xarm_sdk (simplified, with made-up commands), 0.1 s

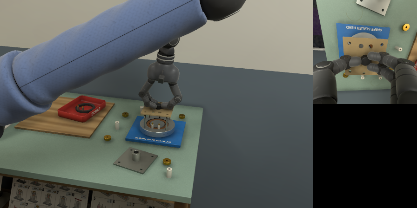R 428 -716 109, 4 8 -100, 35 93 9, 12, tips 0 -19 158, 15 15 160, -15 16 160. Base. Camera -599 -508 620, 89 -17 -43, -17 -98 4
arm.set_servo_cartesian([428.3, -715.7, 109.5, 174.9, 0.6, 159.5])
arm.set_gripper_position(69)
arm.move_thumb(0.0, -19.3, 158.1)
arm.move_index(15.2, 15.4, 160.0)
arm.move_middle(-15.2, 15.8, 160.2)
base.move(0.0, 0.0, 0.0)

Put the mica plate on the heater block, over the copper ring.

arm.set_servo_cartesian([428.4, -714.8, 104.5, 174.3, 0.4, 159.5])
arm.set_gripper_position(0)
arm.move_thumb(0.0, -14.0, 155.7)
arm.move_index(15.2, 11.0, 157.6)
arm.move_middle(-15.2, 8.8, 156.3)
